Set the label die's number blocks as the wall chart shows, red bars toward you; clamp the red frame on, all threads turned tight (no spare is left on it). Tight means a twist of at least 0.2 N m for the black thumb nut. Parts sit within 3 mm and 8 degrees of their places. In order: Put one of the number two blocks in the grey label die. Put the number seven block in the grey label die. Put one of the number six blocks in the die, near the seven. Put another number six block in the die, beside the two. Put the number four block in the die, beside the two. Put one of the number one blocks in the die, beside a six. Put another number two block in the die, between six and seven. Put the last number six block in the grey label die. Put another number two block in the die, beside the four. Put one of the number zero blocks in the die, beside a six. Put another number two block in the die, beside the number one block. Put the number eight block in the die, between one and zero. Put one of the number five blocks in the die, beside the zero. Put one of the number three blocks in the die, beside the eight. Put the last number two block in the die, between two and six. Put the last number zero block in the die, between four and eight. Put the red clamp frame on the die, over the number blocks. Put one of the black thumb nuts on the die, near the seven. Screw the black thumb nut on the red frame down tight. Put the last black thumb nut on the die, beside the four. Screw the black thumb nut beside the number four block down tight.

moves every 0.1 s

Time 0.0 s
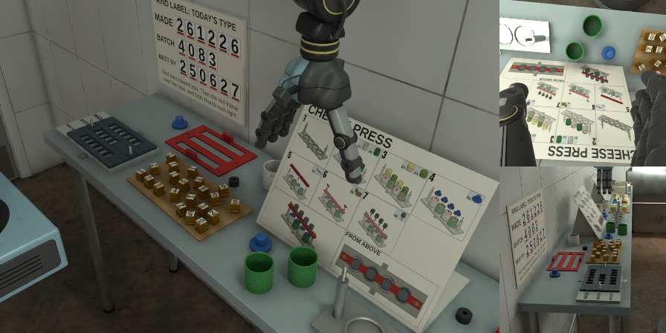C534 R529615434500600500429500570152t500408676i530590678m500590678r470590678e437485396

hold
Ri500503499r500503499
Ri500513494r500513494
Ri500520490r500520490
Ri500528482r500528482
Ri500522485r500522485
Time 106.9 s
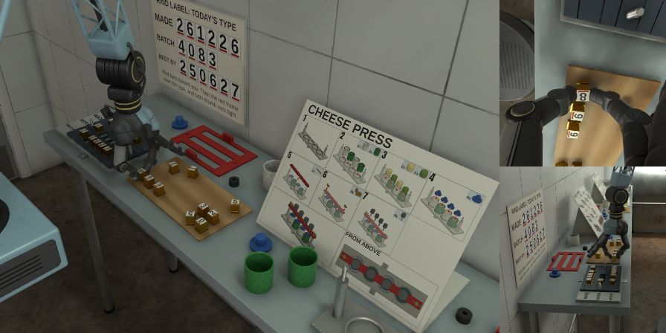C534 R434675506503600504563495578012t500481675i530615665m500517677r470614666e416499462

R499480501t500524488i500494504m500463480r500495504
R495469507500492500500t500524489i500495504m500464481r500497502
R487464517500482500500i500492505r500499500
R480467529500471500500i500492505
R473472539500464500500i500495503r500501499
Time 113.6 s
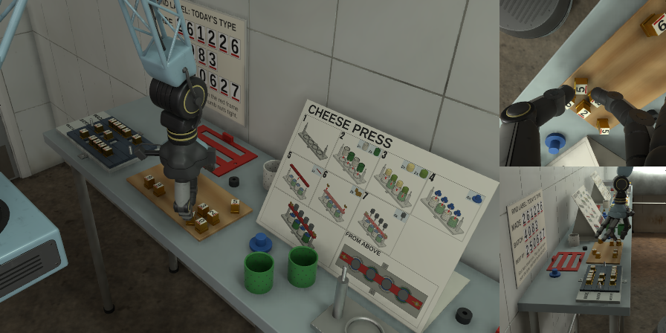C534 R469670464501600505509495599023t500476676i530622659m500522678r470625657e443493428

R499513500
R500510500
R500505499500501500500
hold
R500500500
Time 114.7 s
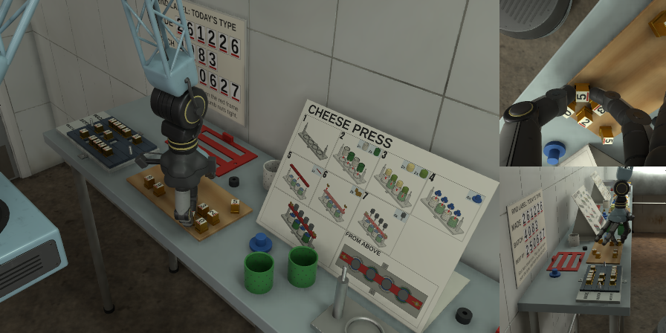C534 R469675464501600505509495599017t500479676i530621660m500518678r470625657e446496431

Rt500509497i500502498m500485494r500497502
Rt500519492i500499501m500471486r500494505
Rt500526487i500495504m500462478r500493506
R500498500t500525488i500493506m500464480r500492506
R499487501500499500500i500492506m500463480r500492506
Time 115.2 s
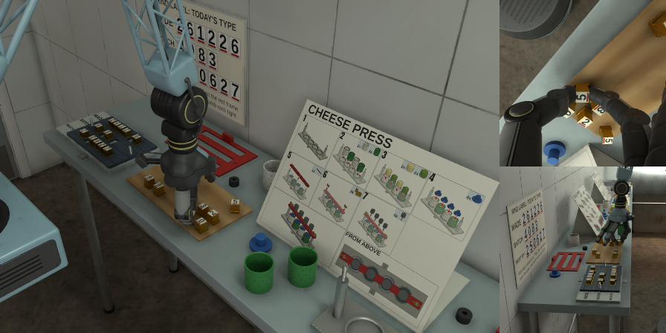C534 R469675464501600505509495599012t500481675i530616664m500516677r470618663e446496431

R497474503500497500500t500524489i500493505m500463479r500492506
R489465511500491500500t500525489m500462479r500492505
R480463522500483500500i500499501r500492505
R470466534500474500500r500492505
R461471541500467501500i500501499r500492505
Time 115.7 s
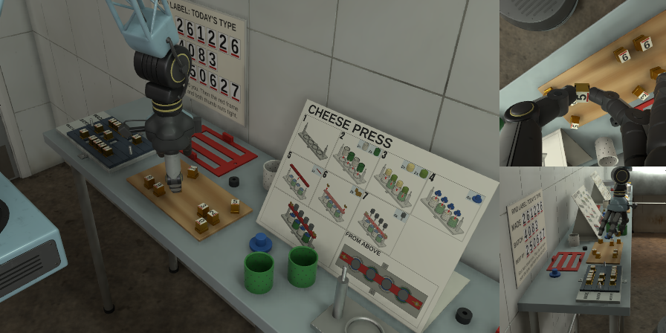C534 R461658473500600505486495599012t500481675i530608671m500516677r470605671e433487423

R456480546500463501500t500524489m500463479r500492504
R455487549500461501500
R453492550500460501500i500497502m500463480
R453495550500460501500i500496502r500496501
R452498549500460501500e512513525
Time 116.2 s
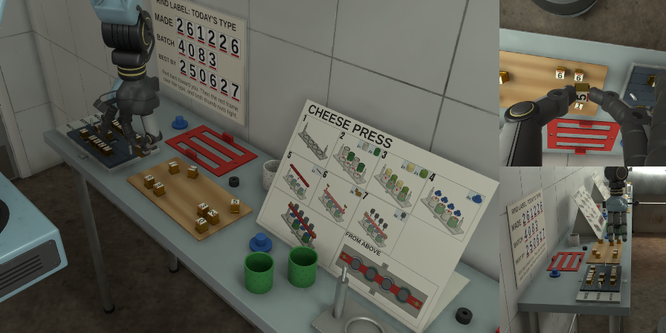C534 R438651498497600503425496566012t500481675i530605672m500516677r470597675e429487429

R452500549501460501500e514515529
R451500549501460501500i500496502m500464480e513517532
R451500549501460501500e511520536
R451502549500460501500t500523489i500496502
R452504548500460501500
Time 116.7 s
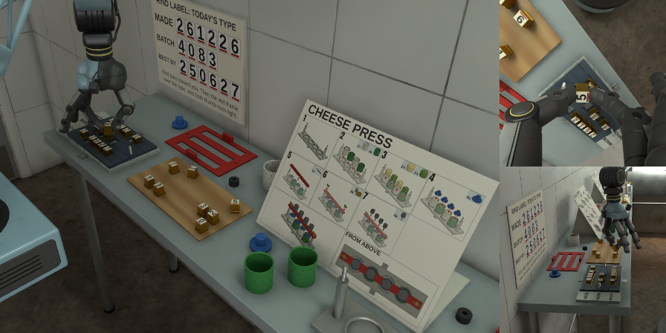C534 R410651526495600499400495492012t500481675i530600674m500516677r470594676e435497447

R453509548501460501500i500497501
R455515547501461501500
R462523543501465500500t500524489i500497501
R470529537501472500500
R481528524501482500500
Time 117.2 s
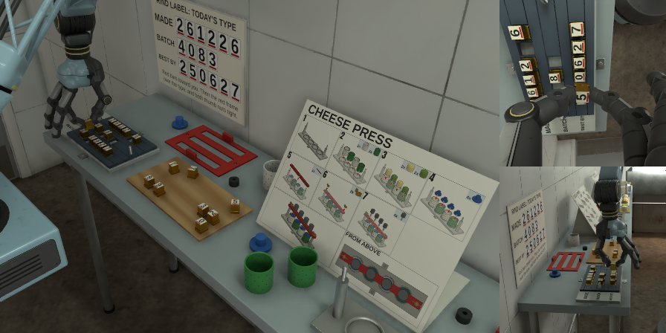C534 R390662548496600495424494436012t500481675i530596676m500516677r470594676e438517473

R491523512501491500500
R498512504502497500500
R500504500
hold
hold
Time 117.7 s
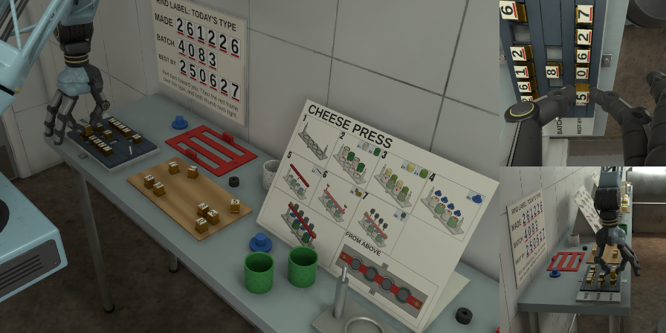C534 R389667550497600496427495432012t500481675i530596676m500516677r470594676e438522478

R500504500
R500509499
R500512499
R500511499500499500500
R500508499
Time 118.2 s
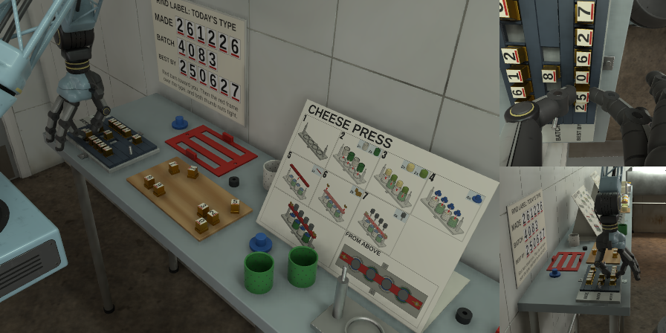C534 R388671549496600496427495432012t500481675i530596676m500516677r470594676e438524480

R500506500
hold
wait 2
Rt500518492i500499500m500472486
R500500500t500506498m500490497
Rt500499500i500501500m500500501
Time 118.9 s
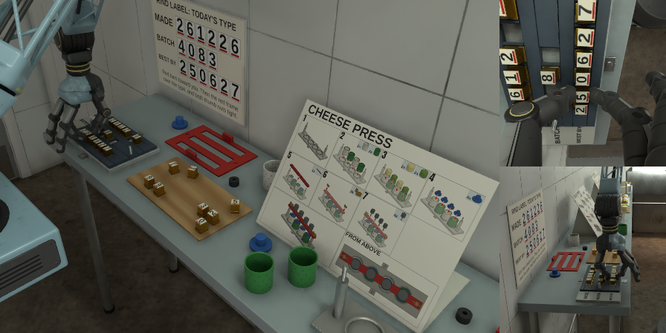C534 R388673549497600497428495431013t500481675i530595676m500517677r470594676e438525481

Ri500501500m500501500
Rt500499500
Rm500500499
Rt500498500i500503498m500501499r500504498
Rm500502499
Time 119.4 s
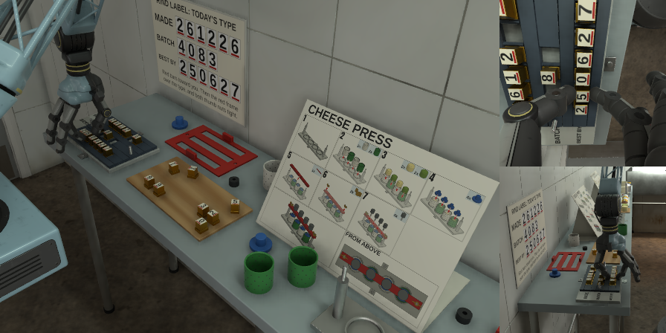C534 R388673549497600497428495431018t500478675i530596676m500519678r470595676e438525481

R501498499
R502488498i500503499m500501500r500503499
R505477496i500512493r500512494
R515471488500501500500i500516491m500501501r500515491
R526471478i500516490r500519488
